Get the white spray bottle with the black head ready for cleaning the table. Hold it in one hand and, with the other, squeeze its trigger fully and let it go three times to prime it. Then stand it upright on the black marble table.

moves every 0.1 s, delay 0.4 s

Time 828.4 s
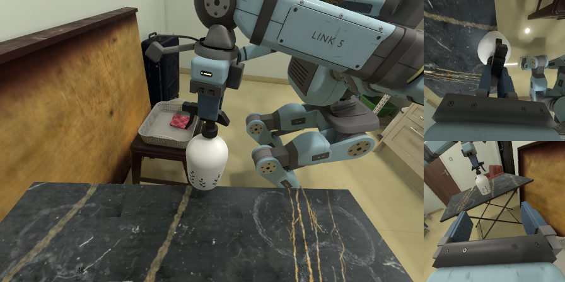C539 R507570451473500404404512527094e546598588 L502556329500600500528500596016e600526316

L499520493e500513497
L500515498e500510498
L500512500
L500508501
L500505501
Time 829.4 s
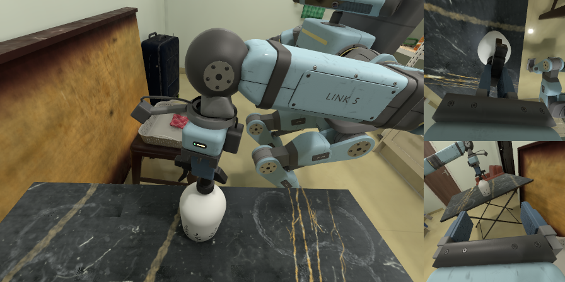C539 R507569451473499404404512527094e545599588 L501570308500600500528500596016e601533314

hold
hold
L500500501500500500500
L500496501500500500540
L500492500500500500540
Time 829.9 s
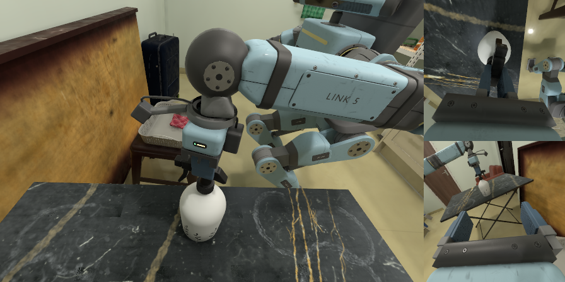C539 R507569451473499404404512527094e545599588 L501571308500600500528500596024e601534314

L500483500500500500526
L500472500
L500462500
L500455500e494484505
L500458500e494482506
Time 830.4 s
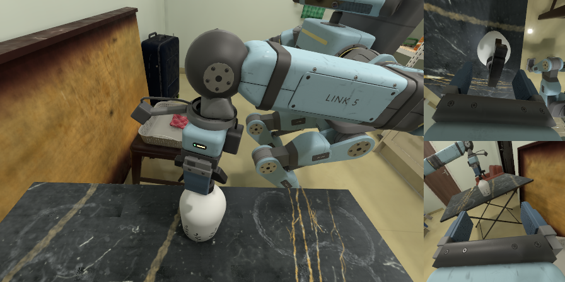C539 R507570451473500404404512527094e545599588 L501570308500600500528500596087e601533314

L500467500
L500480500
L500491500
L500497499
hold
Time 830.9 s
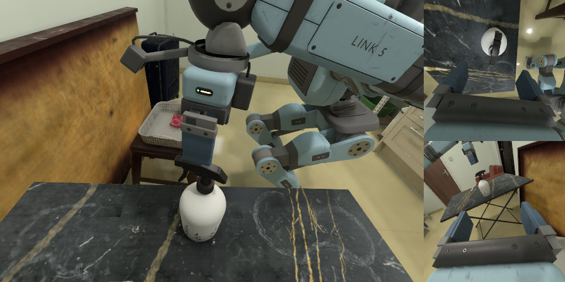C539 R507569451473499404404512527094e545598588 L501550308500600500528500596094e599527316

hold
hold
hold
hold
hold
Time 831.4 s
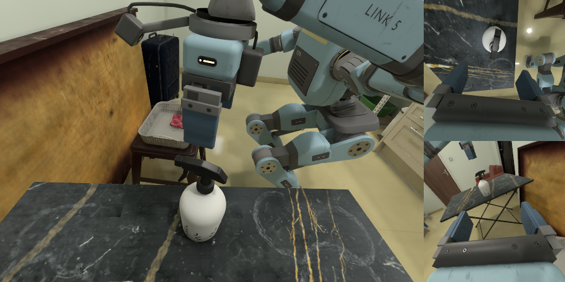C539 R507569451473500404404512527094e545599588 L501544307500600500528500596094e597525317

hold
hold
L500499500
hold
hold
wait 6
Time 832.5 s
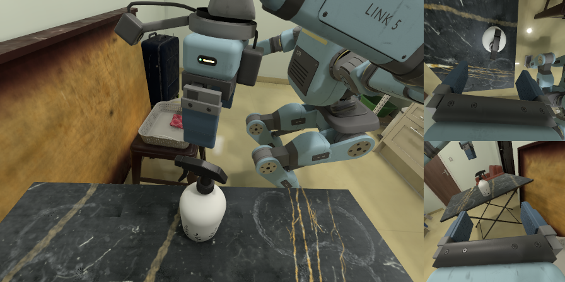C539 R507570451473500404404512527094e545599588 L501544307500600500528500596094e597525317

hold
hold
hold
hold
hold
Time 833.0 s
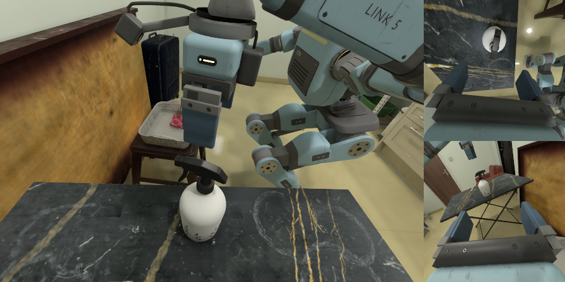C539 R507570451473500404404512527094e545599588 L501544307500600500528500596094e597525317

done
